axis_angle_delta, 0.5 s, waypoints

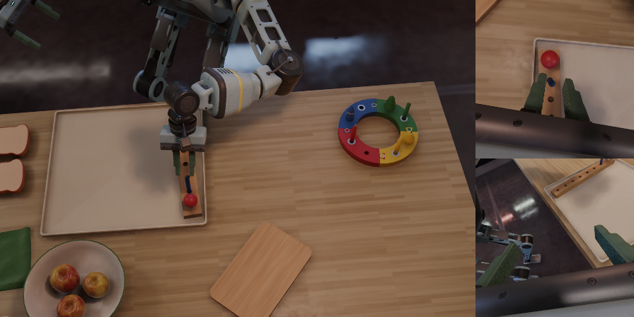R 440 -169 243, -11 82 -56, 99 15 2, 110. L 632 367 137, 39 15 -91, 36 -93 0, 25. Base. Camera 1291 867 1464, -48 -25 -84, -43 90 -2

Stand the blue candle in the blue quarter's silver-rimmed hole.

left position: -0.1 0.1 -6.8; rotation: -0.98 -0.16 -0.11 0.5
base: 0.0 0.0 0.0
